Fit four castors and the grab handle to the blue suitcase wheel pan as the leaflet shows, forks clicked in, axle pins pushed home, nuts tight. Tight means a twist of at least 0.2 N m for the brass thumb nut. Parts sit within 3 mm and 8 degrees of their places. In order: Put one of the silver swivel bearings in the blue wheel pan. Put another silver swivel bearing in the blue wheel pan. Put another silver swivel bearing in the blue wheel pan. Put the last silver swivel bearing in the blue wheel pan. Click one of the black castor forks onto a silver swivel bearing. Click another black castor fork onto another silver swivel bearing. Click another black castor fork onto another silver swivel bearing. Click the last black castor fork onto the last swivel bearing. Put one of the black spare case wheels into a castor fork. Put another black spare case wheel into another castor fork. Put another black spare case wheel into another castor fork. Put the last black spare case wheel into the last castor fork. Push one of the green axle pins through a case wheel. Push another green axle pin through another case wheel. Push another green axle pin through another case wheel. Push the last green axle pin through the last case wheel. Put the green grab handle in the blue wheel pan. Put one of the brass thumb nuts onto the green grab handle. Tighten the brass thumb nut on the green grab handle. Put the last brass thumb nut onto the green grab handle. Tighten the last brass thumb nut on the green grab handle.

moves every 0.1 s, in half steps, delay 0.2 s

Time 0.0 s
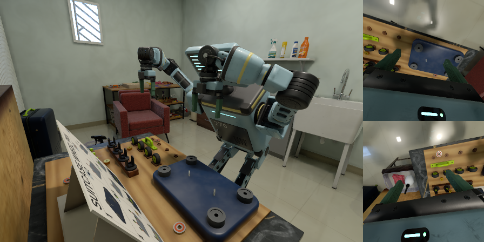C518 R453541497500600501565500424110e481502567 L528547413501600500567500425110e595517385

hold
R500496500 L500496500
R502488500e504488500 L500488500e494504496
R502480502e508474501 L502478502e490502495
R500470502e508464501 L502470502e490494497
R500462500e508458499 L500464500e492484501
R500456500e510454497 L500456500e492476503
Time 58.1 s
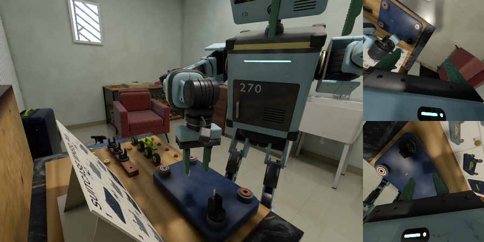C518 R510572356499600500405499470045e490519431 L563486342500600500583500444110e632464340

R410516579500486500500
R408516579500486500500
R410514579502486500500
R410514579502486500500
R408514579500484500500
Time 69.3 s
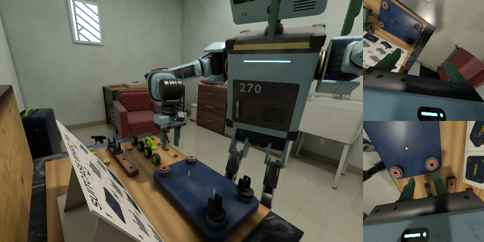C518 R489575397500600500422500438045e470518472 L563486342500600500583500444110e632464340

R398510560
R398510560
R396510560
R396510560
R396512560
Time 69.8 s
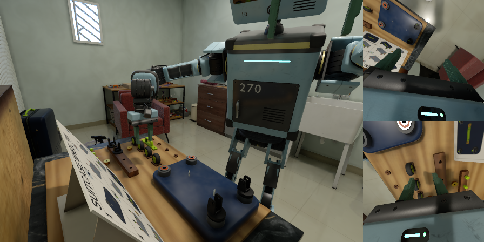C518 R461578413500600500422500438045e468514490 L563486342500600500583500444110e632464340

R398514560
R400518560
R408522555
R431528539
R460532523e500502494
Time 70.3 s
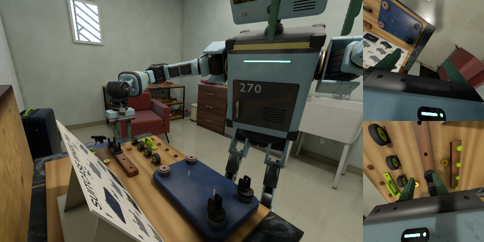C518 R431583431501600500421501438045e468513497 L563486342500600500583500444110e632464340

R485528509
R496518502
R500510500
hold
hold
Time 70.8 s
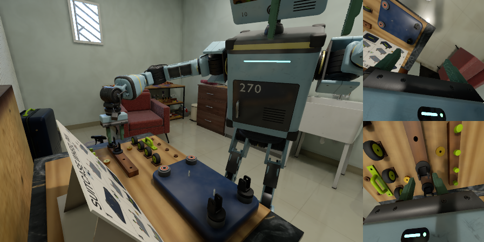C518 R428588433500600500422500438045e468514496 L563486342501600500583500444110e632464340

R502500498
R502502498
R500510498
R500522500
R500538500
R500548500
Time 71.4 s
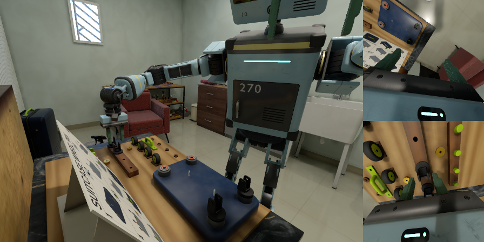C518 R428591432500600500422500438045e468515495 L563486342501600500583500444110e632464340

R500542500
R500530500
R500516500
R498508500
hold
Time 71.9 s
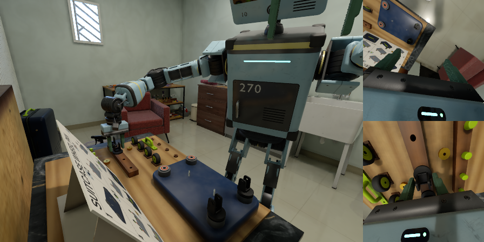C518 R428600432500600500422500438045e469519492 L563486342501600500583500444110e632464340

hold
R502500500500498500460
R502500500500498500460
R500500500500500500460
hold
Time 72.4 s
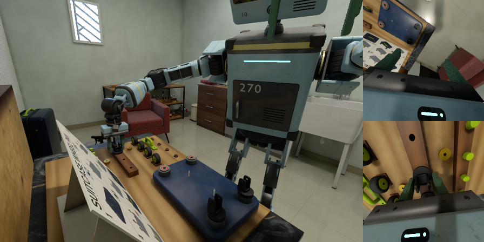C518 R428600432500600500422500437033e469519492 L563486342501600500583500444110e632464340

hold
hold
R500480500
R502456500
R515432489
R536422475
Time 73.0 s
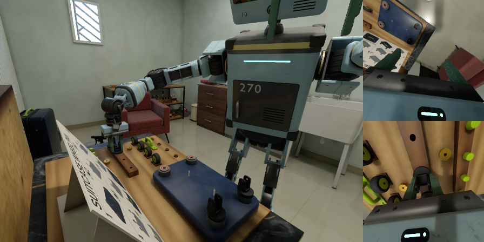C518 R428596432500600500422500438031e469517494 L563486342501600500583500444110e632464340

R561428457
R580442442
R591456433
R595466429
R599478428
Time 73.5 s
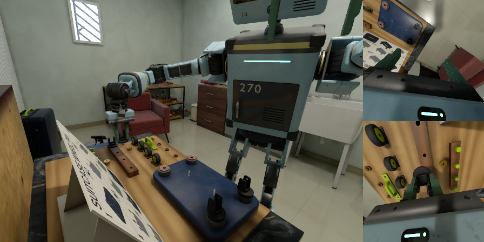C518 R445579420500600500422500438031e467513493 L563486342501600500583500444110e632464340

R599486428e502506444
R601494426e503508436
R599500426
R597514431
R591518433
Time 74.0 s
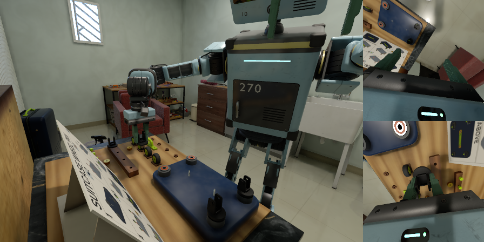C518 R469575402500600500422500438031e468516477 L563486342501600500583500444110e632465340

R569528451
R542532469
R519528487
R506520498
hold
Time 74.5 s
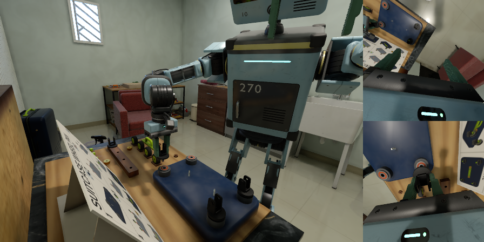C518 R488581389500600500422500438031e472521464 L563486342501600500583500444110e632464340

R498502500
hold
hold
R500508500
R502514500
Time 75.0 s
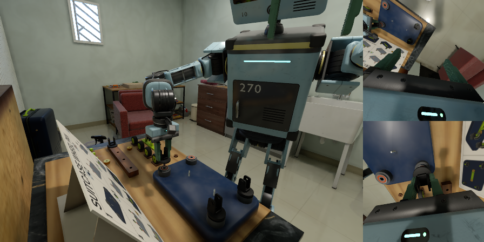C518 R488583389500600500422500437031e472522464 L563486342501600500583500444110e632464340

R502516500
R500516498
R500520500
R500524500
R500526500
